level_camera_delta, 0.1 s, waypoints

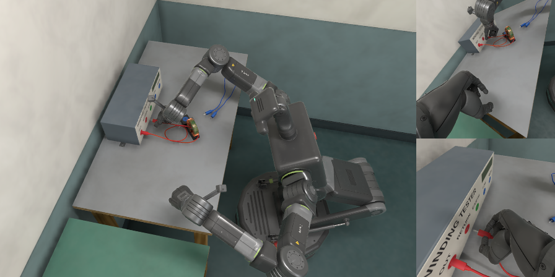R -219 1201 928, -55 83 -11, 19 25 95, 1, tips 17 34 106, 18 56 108, 6 45 62, -10 42 56, -22 42 51. L -60 1115 505, 8 99 7, 60 0 -80, 12, tips 15 -28 124, 15 -66 126, 6 -44 74, -10 -40 66, -21 -39 60. Base. Camera 2056, 1 82 58, 100 -1 0

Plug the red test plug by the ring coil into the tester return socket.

R495503501500499500499t502514493i503487491m500499501r500500500l500500500 L500499500500500499501t500500500i500500500m500500500r500500500l501500500 B500500500
